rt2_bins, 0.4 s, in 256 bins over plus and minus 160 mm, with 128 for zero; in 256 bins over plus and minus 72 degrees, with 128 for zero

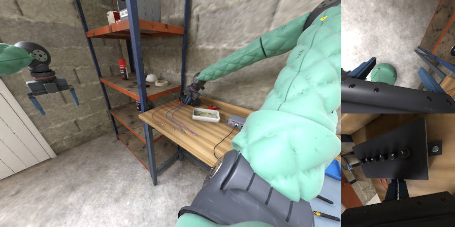R 532 -783 28, 42 -3 -90, -90 8 -43, 5. L 793 -119 159, 0 0 -100, 0 -100 0, 110. Camera 117 -76 391, 55 -67 -50, -77 -63 0

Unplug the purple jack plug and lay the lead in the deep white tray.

0 130 150 129 128 128 128 255 128 128 128 128 128 128 0
